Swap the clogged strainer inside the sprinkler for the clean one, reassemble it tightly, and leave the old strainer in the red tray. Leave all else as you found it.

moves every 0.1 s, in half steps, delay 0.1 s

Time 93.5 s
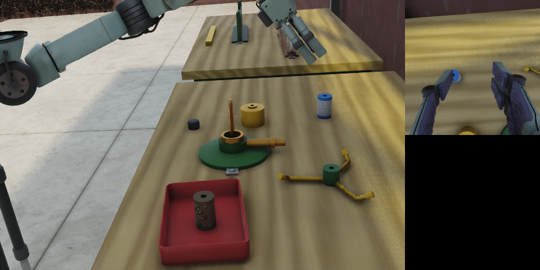C524 R557564494559580490484499401059e452546551

R533566550502486498500
R518572527500488498500
R509560512500490500500
R503538505
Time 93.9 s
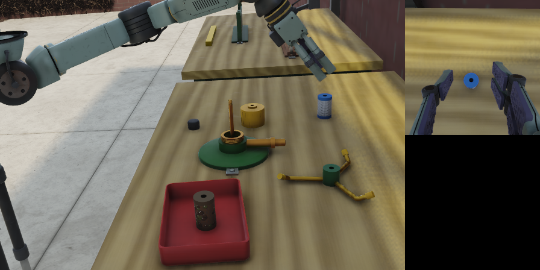C524 R563579504560580496494500400059e453553554

R500516500500498500500
hold
hold
R503512497
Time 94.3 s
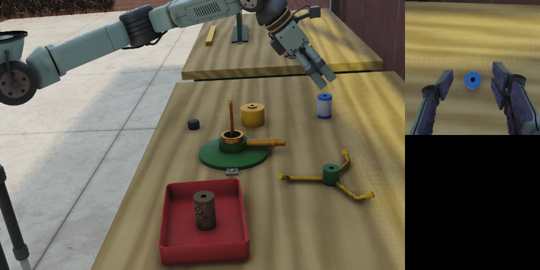C524 R563582504560580497495500400059e453555554

R508524498500500500490
R508540498
R506548499e503532505
R504544499
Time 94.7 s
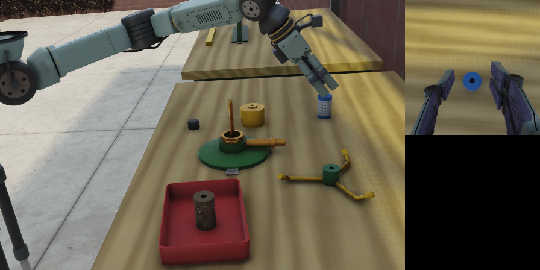C524 R564588504560580497495500400051e454557554

R502532502
R500514500
hold
hold
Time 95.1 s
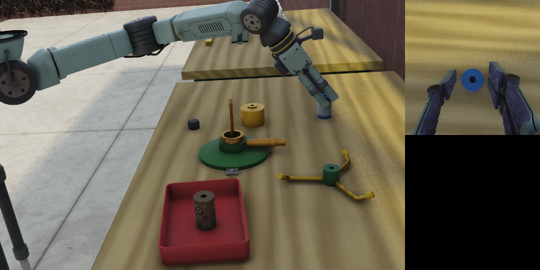C524 R565594504560580497495500400049e454562555

R500500500500500500478
hold
hold
hold
hold
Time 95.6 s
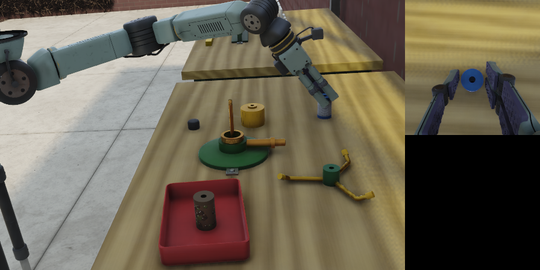C524 R565594504560580497495500400037e454562555

hold
hold
R500500500500500500493
R500500500500500500504
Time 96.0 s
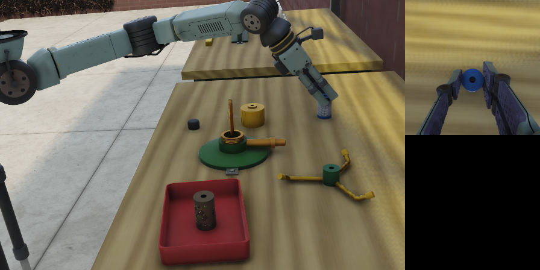C524 R565594504560580497495500400032e454562555

hold
hold
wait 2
R500486500
R500470500
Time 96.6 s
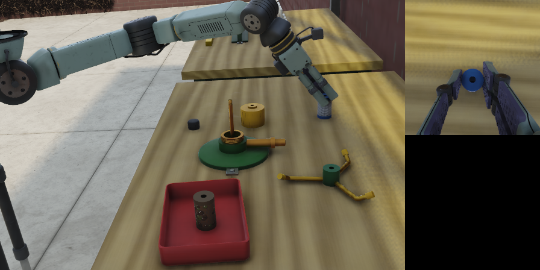C524 R565594504560580497495500400031e454562555

R498444498500502500500
R493422495500506500500
R481406488500508500500
R469404478500508500500
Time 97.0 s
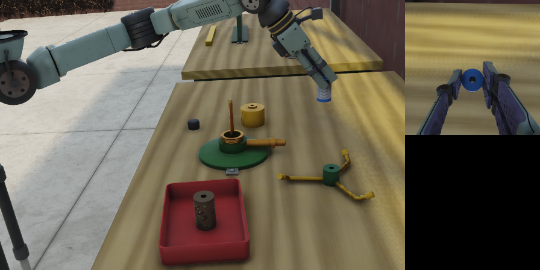C524 R564580503560580495492500400031e454556554

R455418469500510500500
R440426458500512500500
R430444449500512500500
R422460443500512500500
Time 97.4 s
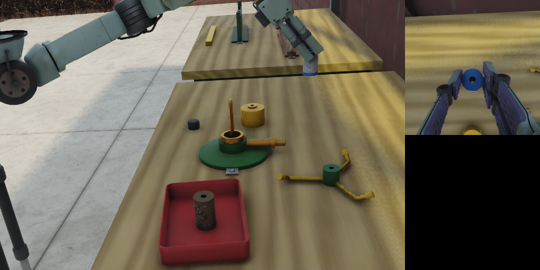C524 R552562495560579490484500401031e451547554

R418476442500512502500
R413484439500512502500
R413492439500510502500
R415498438498510502500e495496505
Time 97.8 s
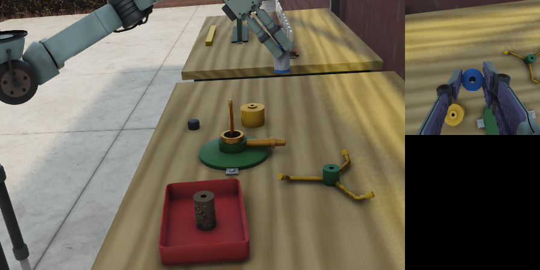C524 R534557482559579486476501403031e447542557

R415500438498510502500e498498500
R416504440500510500500
R421510443500510500500
R432516451500510502500
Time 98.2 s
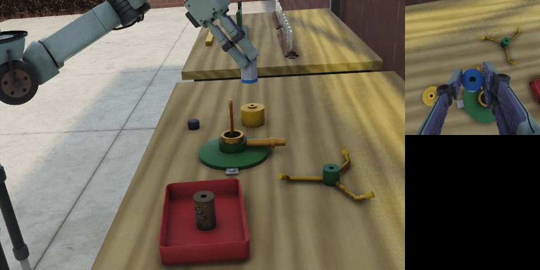C524 R515557469558579481469501405031e446540558

R456522466
R478524484498504502500
R492518493
R500506498500502500500
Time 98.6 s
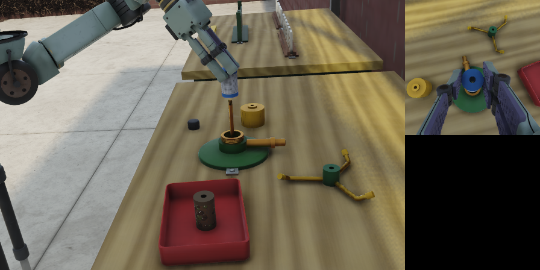C524 R507562463556580479465500406031e446540557

R500500500
hold
hold
R500502500
R500506500
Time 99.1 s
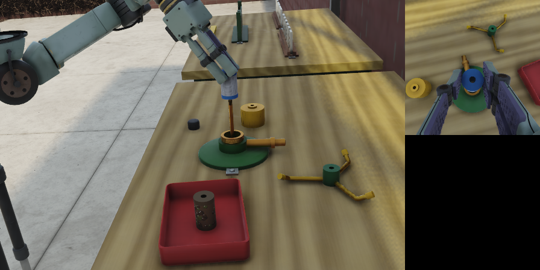C524 R507562463556580479464500407031e446541558

R502510500
R502512500
R500514500
R498516500
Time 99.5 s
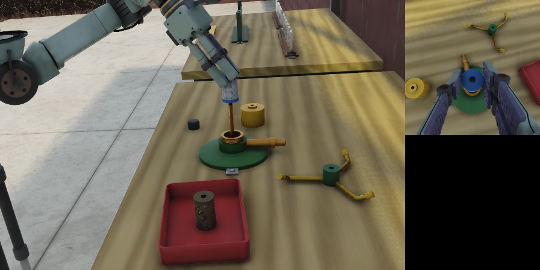C524 R507564463556580479464500407031e446541558

R500514502
R500512502
hold
R500502500
